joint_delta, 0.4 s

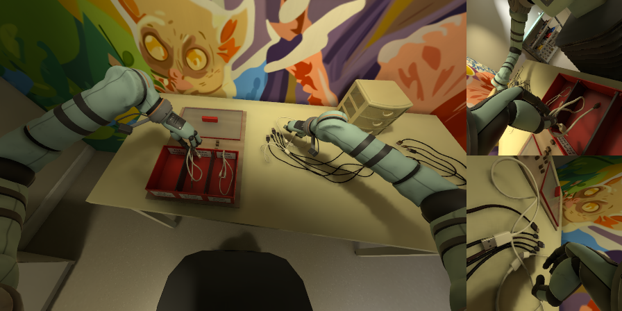R joints 50 54 -42 95 60 -57 1, 627 -233 33, 38 -28 -88, 60 80 0, 7, tips 14 26 91, 15 53 91, 5 37 62. L joints 64 60 -41 107 132 -91 -26, 467 140 149, 6 -2 -100, 27 96 0, 0, tips 19 -33 104, 18 -46 105, 3 -42 102. Torso joints 170. Base. Head 2 44. Camera 188 2 532, 55 2 -84, 3 -100 -1

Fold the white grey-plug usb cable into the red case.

R500499500498501501499499t500500500i500500500m500500499 L376514537603312630498500t500497499i500504499m500500500 B500500500 E499499
